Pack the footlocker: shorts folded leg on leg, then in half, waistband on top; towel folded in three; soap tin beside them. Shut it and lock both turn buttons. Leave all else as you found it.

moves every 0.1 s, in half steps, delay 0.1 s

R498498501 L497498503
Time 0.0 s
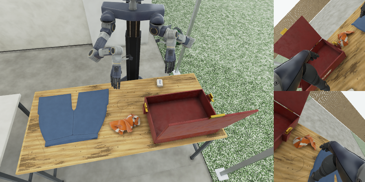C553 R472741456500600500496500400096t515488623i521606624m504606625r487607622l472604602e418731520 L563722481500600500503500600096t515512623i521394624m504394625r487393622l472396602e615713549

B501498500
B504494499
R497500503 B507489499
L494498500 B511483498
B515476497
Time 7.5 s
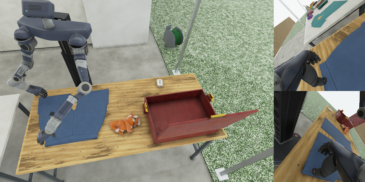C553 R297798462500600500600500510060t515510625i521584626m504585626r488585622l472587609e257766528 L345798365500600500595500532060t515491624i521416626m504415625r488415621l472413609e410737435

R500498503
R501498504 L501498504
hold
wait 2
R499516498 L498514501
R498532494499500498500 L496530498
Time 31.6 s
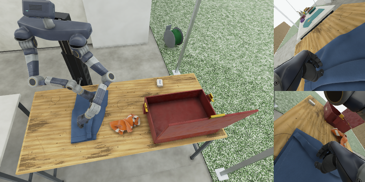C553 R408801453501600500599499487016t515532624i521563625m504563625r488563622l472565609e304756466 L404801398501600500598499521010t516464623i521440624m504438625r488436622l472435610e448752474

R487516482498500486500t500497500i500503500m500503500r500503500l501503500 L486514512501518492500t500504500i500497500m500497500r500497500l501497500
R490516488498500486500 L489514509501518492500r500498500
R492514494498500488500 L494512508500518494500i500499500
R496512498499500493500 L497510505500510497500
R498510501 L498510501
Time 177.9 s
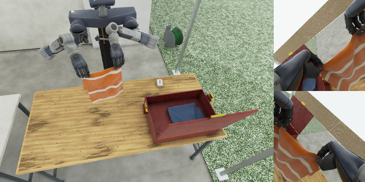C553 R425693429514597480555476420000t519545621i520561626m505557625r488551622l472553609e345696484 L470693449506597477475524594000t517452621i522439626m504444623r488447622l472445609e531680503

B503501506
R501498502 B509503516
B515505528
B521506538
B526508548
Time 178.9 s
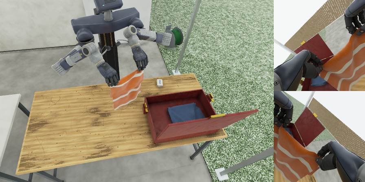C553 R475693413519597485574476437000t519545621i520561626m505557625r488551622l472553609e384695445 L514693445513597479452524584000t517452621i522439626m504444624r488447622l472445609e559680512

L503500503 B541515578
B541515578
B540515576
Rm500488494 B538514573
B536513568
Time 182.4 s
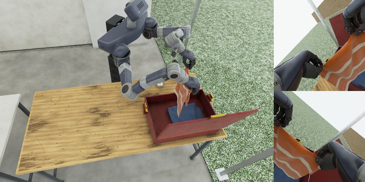C553 R589698405518598501598482506000t520545621i520561626m504556625r488551622l472553609e494701403 L593698455517598495405518527000t516452621i522439626m504443624r488447622l472445609e594678531

R502512477498488504500 L485514479500488503500
R501514483500488506500 L486514483501488504500
R501514486500490503500e510494502 L486514486501490504500e489506483
R501514489498492501500t501532480 L487516488500492503500
R501516489498494501500 L487516488501492502500
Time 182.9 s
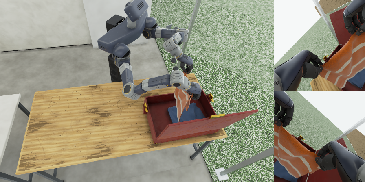C553 R589702399514599503597486517000t520545621i520561626m504556625r488550622l472553609e497701404 L589702448514599497402514517000t516452621i522439626m504443624r488447622l472445609e588679522

R499518490500494503500 L488518489500494500500
R499518490500494503500 L488518489498494501500
R502520493498494501500 L488520492500494503500
R500522494498494501500 L488522492500494503500
R500522494500494503500 L489522493498494501500
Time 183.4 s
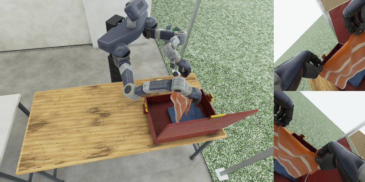C553 R590708395512599503596487523000t521546621i520561626m504556625r488550622l472553609e498702404 L586708444512599498401513511000t516452621i522439626m504443624r488447622l472445609e585682517

R500522494500494503500 L489522493500496500500e491500492
R499524496498494501500 L489524493501494502500e488492492
R499524496498496501500 L489524493500494503500e489500491
R499524496498496501500 L490526495500494503500
R500526497498494501500 L492528496500494503500
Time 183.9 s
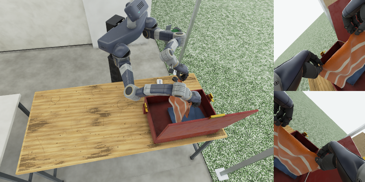C553 R590715392510599503595489528000t521546621i520561626m504556625r488550622l472553609e499705405 L583715442511599499401511506000t516452621i522439626m504443624r488447622l472445609e582683514

R500526497498494501500 L493528498498494501500e495504494
R500528500501494502500 L493528498498494501500e493496495
R498528501501494502500 L493528501501494502500e494506492
R500526503498494501500 L494526502501496502500e496512493
R500516503 L497516503
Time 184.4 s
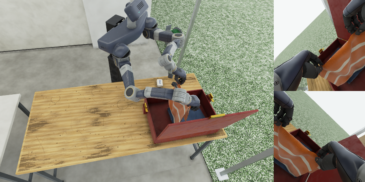C553 R590723391509600504594491534000t521546621i520561626m504556625r488550622l472553609e500709405 L581723440509600500400509500000t516452621i522439626m504443624r488447622l472445609e581684512

hold
R498498504
hold
hold
hold
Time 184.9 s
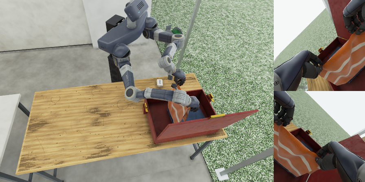C553 R590725391508600503593491535000t521546621i520561626m504556625r488550622l472553609e500710405 L581725440509600500400509499000t516452621i522439626m504443624r488447622l472445609e581685511

hold
hold
R500496506
hold
hold
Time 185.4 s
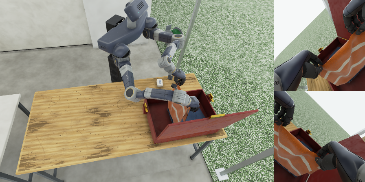C553 R590725391508600503593491535000t521546621i520561626m504556625r488550622l472553609e500710405 L581725440509600500400509499000t516452621i522439626m504443624r488447622l472445609e581685511

hold
hold
hold
hold
hold
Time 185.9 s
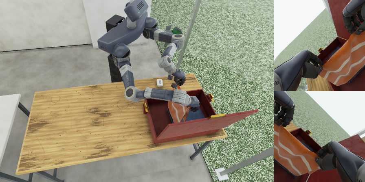C553 R590725391508600503593491535000t521546621i520561626m504556625r488550622l472553609e500710405 L581725440509600500400509499000t516452621i522439626m504443624r488447622l472445609e581685511

hold
hold
hold
hold
hold
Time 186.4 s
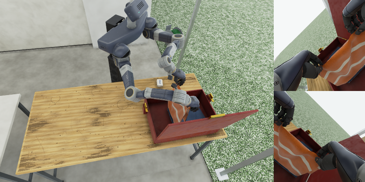C553 R590725391508600503593491535000t521546621i520561626m504556625r488550622l472553609e500710405 L581725440509600500400509499000t516452621i522439626m504443624r488447622l472445609e581685511

hold
hold
hold
hold
hold
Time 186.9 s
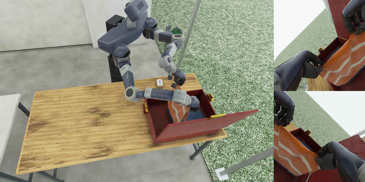C553 R590725391508600503593491535000t521546621i520561626m504556625r488550622l472553609e500710405 L581725440509600500400509499000t516452621i522439626m504443624r488447622l472445609e581685511

R484504500498500501500 L484504500498498501500
R469512497500500503500 L469510497500498503500e484498487
R462516495500500503500 L462514495500500503500e481490487
R463516497500500503500 L465516496500500503500e484496487
R466516497498500504500 L466518497500500503500e487506488
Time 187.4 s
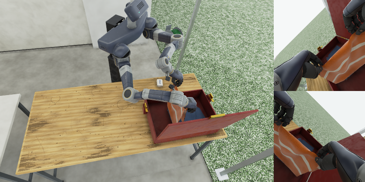C553 R585728390507600503593493535000t521546621i520561626m504556625r488550622l472553609e495713404 L576727439508600500400508499000t516452621i522439626m504443624r488447622l472445609e578685510

R469518497 L470518499500500503500e487500490
R472520498498500504500 L472520498501500504500e484496490
R472520498 L472520498500500506500e487500490
R472522500500498503500 L472524498
R472524498498500504500e476510499 L472526498500500503500
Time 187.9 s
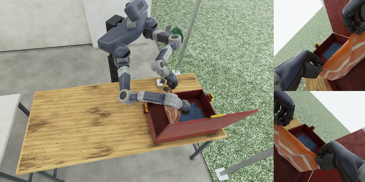C553 R577733389504600501594496535000t521545621i520561626m504556625r488550622l472553609e489717404 L567733437504600500400504499000t516452621i522439626m504443624r488447622l472445609e574684507

R475526498498500504500 L475526498500500503500
R476528499 L476528499498500504500
R476530499498500504500 L476530499
R479528500 L479528500500500503500
R487516500 L487518500
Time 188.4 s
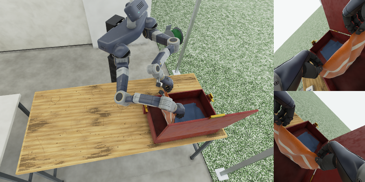C553 R570741387501600500594499535000t521545621i520561626m504556625r488550622l472553609e482721404 L560741436501600499400501499000t516452621i522439626m504443624r488447622l472445609e572689504

hold
hold
hold
hold
hold
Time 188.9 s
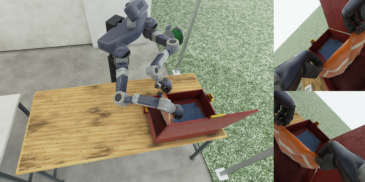C553 R568743387500600500594500535000t521545621i520561626m504556625r488550622l472553609e481723405 L559744436501600500400501499000t516452621i522439626m504443624r488447622l472445609e571691503

R498498504 L501496504
hold
hold
hold
hold
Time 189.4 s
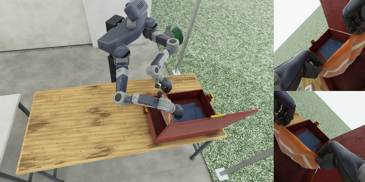C553 R568743387500600500594500535000t521545621i520561626m504556625r488550622l472553609e481723405 L559743436501600500400501499000t516452621i522439626m504443624r488447622l472445609e571691503

hold
hold
hold
hold
R487500500498500501500 L486502502500500503500
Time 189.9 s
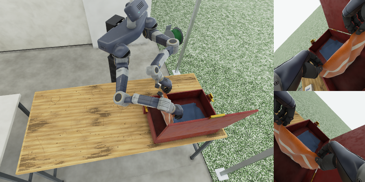C553 R568743387500600500594500535000t521545621i520561626m504556625r488550622l472553609e481723405 L559743436501600500400501499000t516452621i522439626m504443624r488447622l472445609e571691503

R475504498 L475506498
R469506497 L469506497
R471506496500500503500 L469506497
R472504498 L472506498500500503500
R473504499 L475506498
